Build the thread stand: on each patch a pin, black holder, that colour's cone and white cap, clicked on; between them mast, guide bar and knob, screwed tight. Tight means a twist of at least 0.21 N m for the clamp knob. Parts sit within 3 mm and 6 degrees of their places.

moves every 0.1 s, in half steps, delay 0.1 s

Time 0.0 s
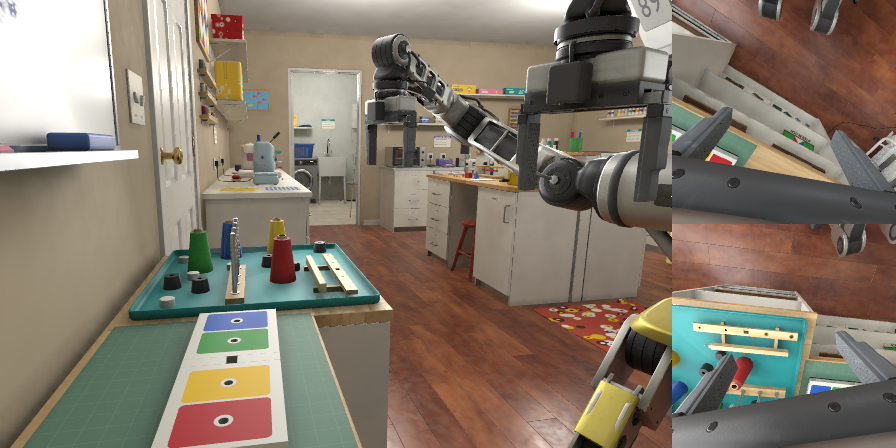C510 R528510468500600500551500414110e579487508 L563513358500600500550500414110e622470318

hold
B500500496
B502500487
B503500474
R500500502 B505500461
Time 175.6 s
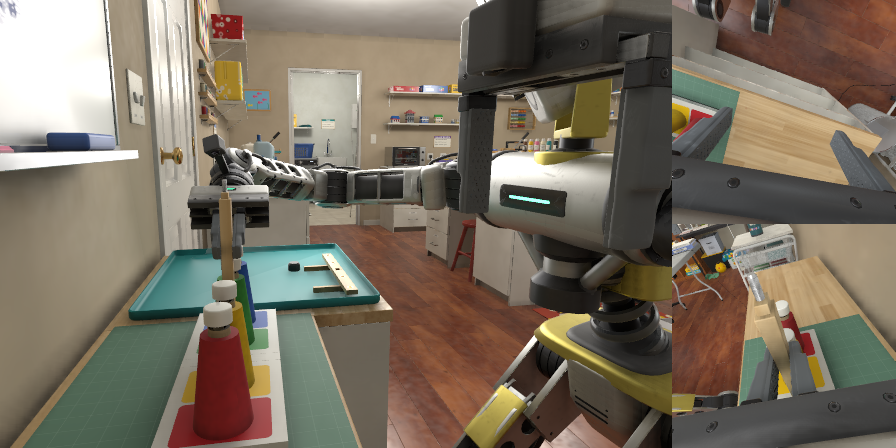C510 R466534379515542411401500483013e499524486 L531513314500600500531500405110e587485277

hold
hold
R500502500502500500523
hold
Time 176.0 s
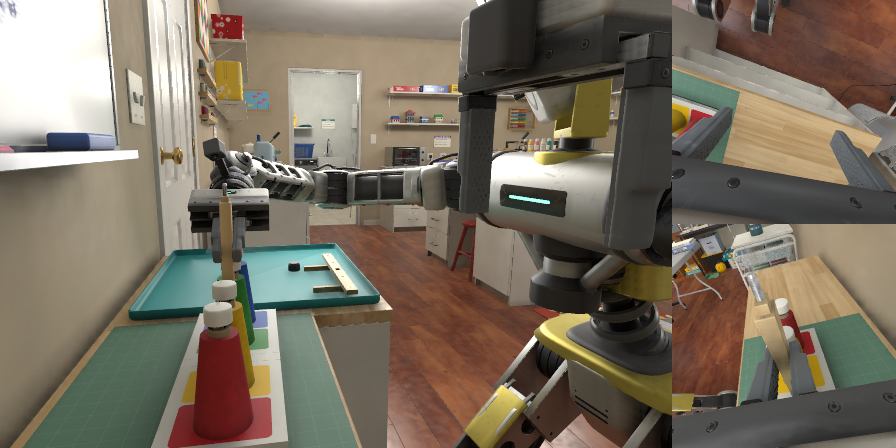C510 R466535379515542411401500483015e499524486 L531513314500600500531500405110e587485277

R500500500
R500498500
R497494516
R492486544
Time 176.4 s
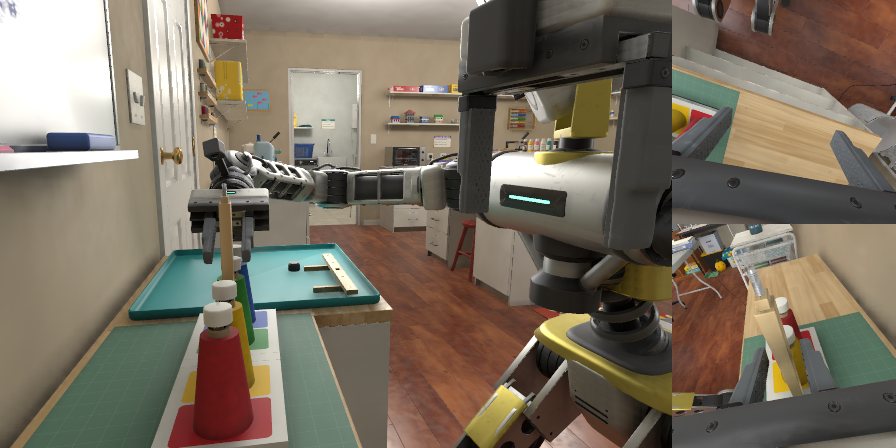C510 R466535379516543411402500483036e499524486 L531513314500600500531500405110e587485277

R495482570504500500500
R506486590510500500500
R519492599516498503500
R533502602522498505500
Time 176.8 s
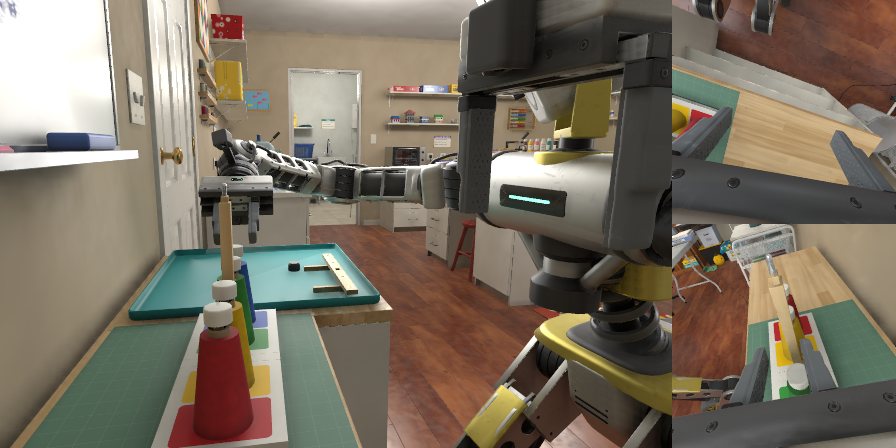C510 R467532396515547413401500483036e505522494 L531513314500600500531500405110e587485277

R539510602526500505500
R541518602528500503500
R541526600528498503500
R539532598528498503500
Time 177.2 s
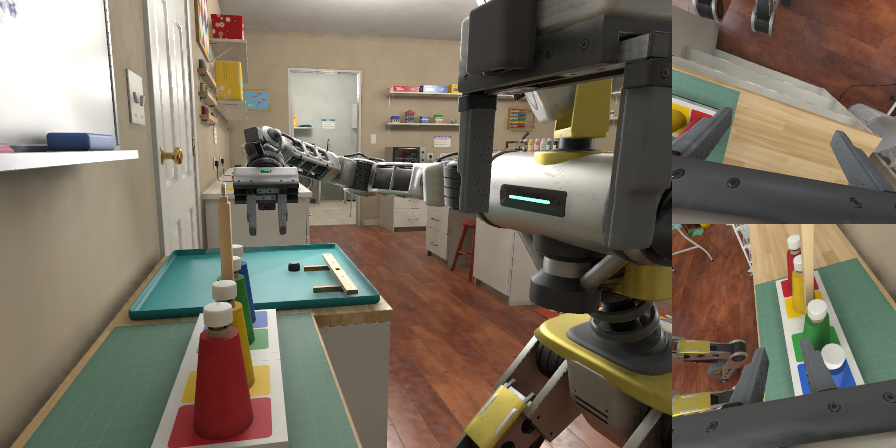C510 R475535418513563424401500483036e517519507 L531513314500600500531500405110e587485277

R537538596526498505500
R537546596526498505500
R537548596526498503500
R537546594526500503500
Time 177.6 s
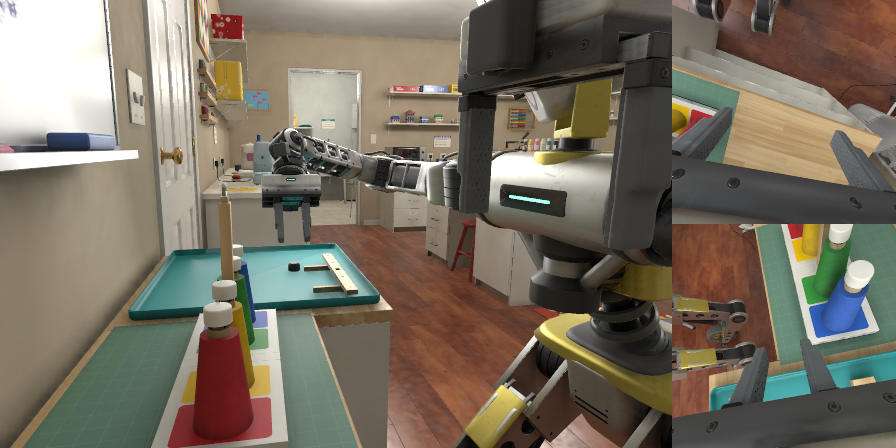C510 R483543439511577437402500482036e531517516 L531513314500600500531500405110e587485277

R535546594526500503500
R535546596526498503500e569494521
R537548596524498503500e569500519
R537546594524500505500e570496511
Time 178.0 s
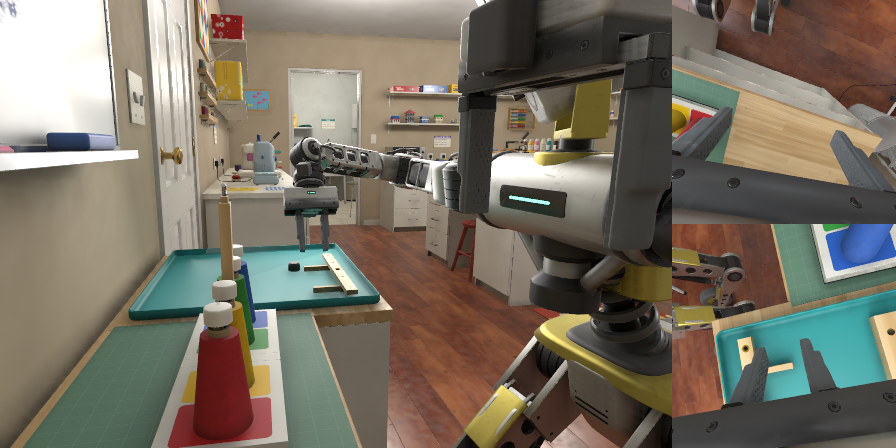C510 R491554460509588453402500482036e546516521 L531513314500600500531500405110e587485277

R535544594526500505500e570492509
R535544596526498503500
R532538584522498503500
R527530565518500503500
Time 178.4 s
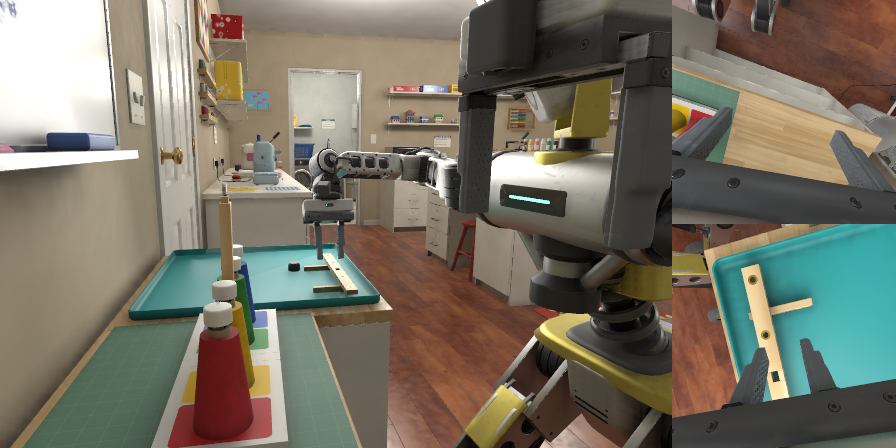C510 R499563481506595470402500481036e562514523 L531513314500600500531500405110e587485277

R516520541512500503500
R505508518
hold
R500500500
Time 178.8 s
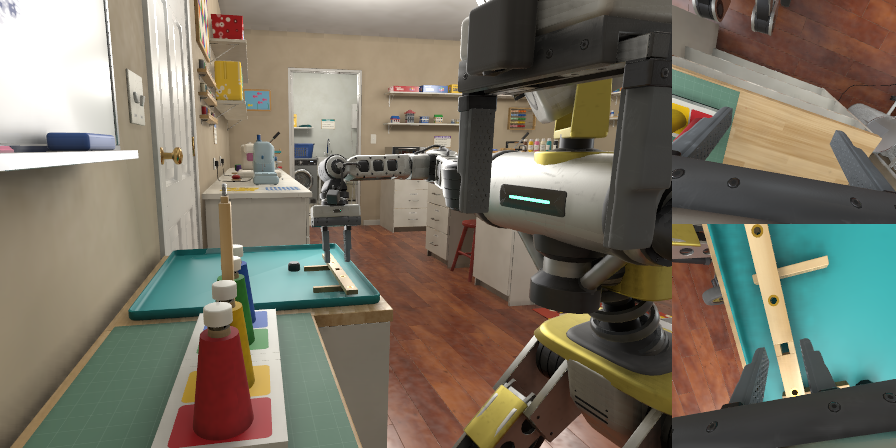C510 R502567488505597476402500481036e568513523 L531513314500600500531500405110e587485277

hold
R500508498
R500524498
R502532498
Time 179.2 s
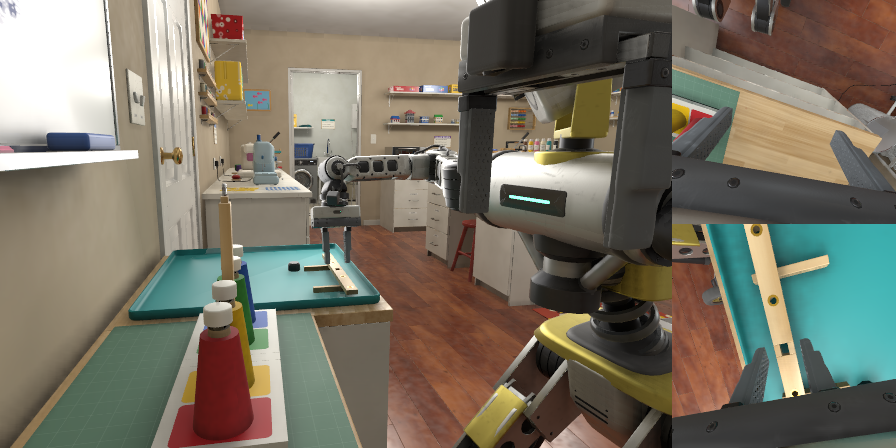C510 R502568488505597476402500481036e568513523 L531513314500600500531500405110e587485277

R500530498
R500522500
R500512500
R500506500
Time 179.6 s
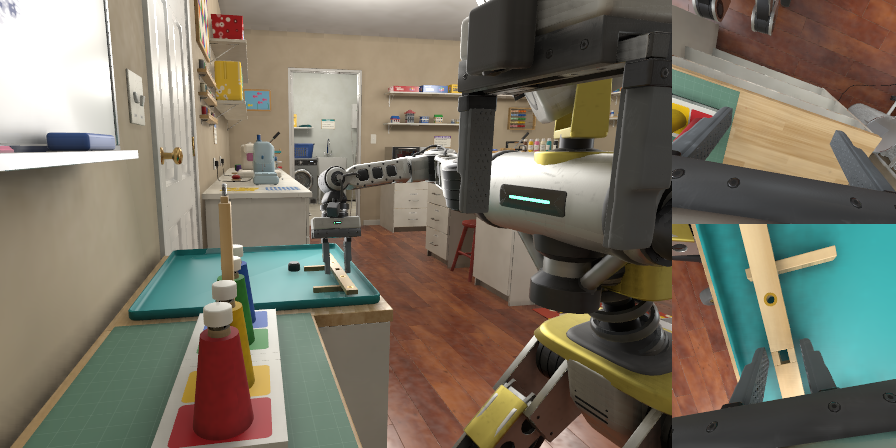C510 R502574488505597476402500481036e568512523 L531513314500600500531500405110e587485277

hold
R500500500
R500500500500500500464
hold
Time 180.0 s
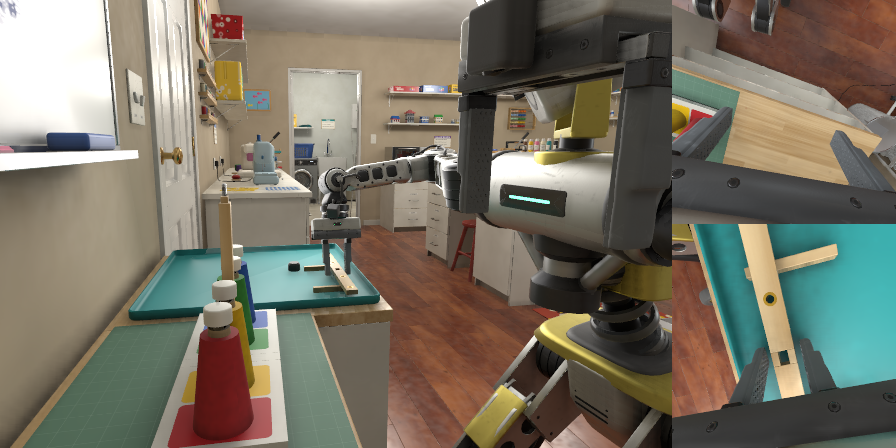C510 R502574488505597476402500481036e568512523 L531513314500600500531500405110e587485277

hold
hold
R498496498
R493476482
R488456461
